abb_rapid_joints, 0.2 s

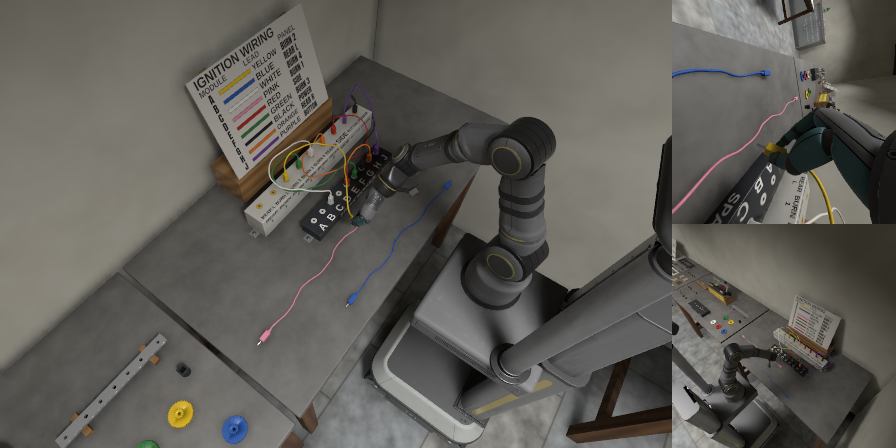R joints 13 15 1 127 -114 -53 8, 431 58 954, 48 12 -87, -19 98 3, 2, tips 13 29 104, 13 49 105, 6 38 52. Torso joints 579. Base. Camera 136 560 1873, 31 -43 -85, -81 -59 1
MoveAbsJ [13.0,15.2,0.8,126.6,-114.5,-52.8,8.1], vmax, fine, tool0;
g_MoveTo 1.5;
Set_thumb [13.1,29.2,103.8];
Set_index [13.3,48.6,105.1];
Set_middle [5.6,38.1,52.3];
Set_torso [578.9];
Set_base [0.0,0.0,0.0];

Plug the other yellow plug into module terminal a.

MoveAbsJ [14.1,14.9,3.4,129.7,-102.6,-51.2,-8.5], vmax, fine, tool0;
g_MoveTo 0.6;
Set_thumb [15.3,50.4,95.4];
Set_index [17.7,26.9,94.9];
Set_middle [5.6,37.6,52.9];
Set_base [-0.1,-0.1,0.0];
